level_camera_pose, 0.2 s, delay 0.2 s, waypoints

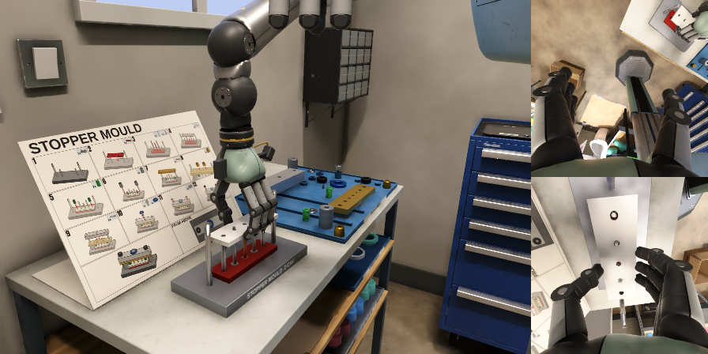R -42 312 683, 4 100 -2, 82 -5 -58, 44, tips 0 -32 145, 23 30 147, 0 30 146, -23 30 146. L 44 -27 396, 0 100 0, 15 0 99, 126, tips 0 76 145, 23 -74 147, 0 -74 147, -23 -74 147. Base. Camera 418, 0 31 95, 100 -1 0
R490578421504600498582495442044t500500500i500500500m500500500r500500500 L511493349500600500515500599126t500500500i500500500m500500500r500500500 B500500500

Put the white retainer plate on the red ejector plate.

R489590421502600498581497442030t500523493i500488497m500488497r500488497
